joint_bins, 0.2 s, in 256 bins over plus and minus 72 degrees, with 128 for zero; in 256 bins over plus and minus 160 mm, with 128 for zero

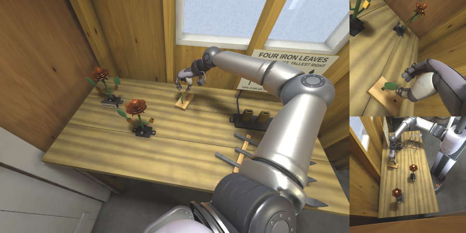R joints 131 69 38 86 -56 -45 -32, 536 -336 982, 0 1 -100, 85 52 0, 22, tips 13 22 104, 20 56 105, 5 57 105, -8 34 55. Torso joints 778. Base. Head -31 53. Camera 115 -40 1443, 52 -31 -80, -51 -86 0

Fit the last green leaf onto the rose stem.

125 128 128 127 129 130 127 70 128 128 128 128 128 128 128 128 128 128 128 128 128 128 128 128 128 128
